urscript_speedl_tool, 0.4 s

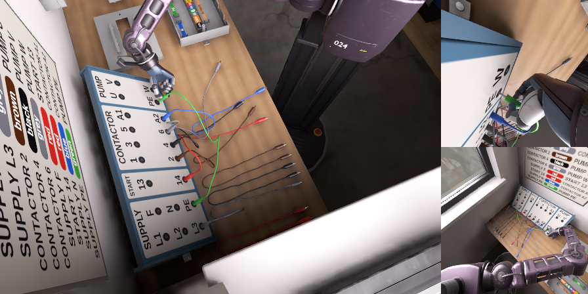R -149 878 481, 20 43 -88, 50 72 47, 0, tips 16 31 91, 15 50 92, 5 37 53, -9 36 47, -18 36 42. Base. Camera 958, 4 94 34, 100 -4 0

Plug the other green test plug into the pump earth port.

speedl(in_tool([0.008, 0.000, 0.005, 0.00, 0.00, 0.00]), a=5)
rq_move(255)
set_thumb([0.000, 0.000, 0.000])
set_index([0.000, 0.000, 0.000])
set_middle([0.000, 0.000, 0.000])
set_ring([0.000, 0.000, 0.000])
set_little([0.000, 0.000, 0.000])
set_base([0.000, 0.000, 0.000])
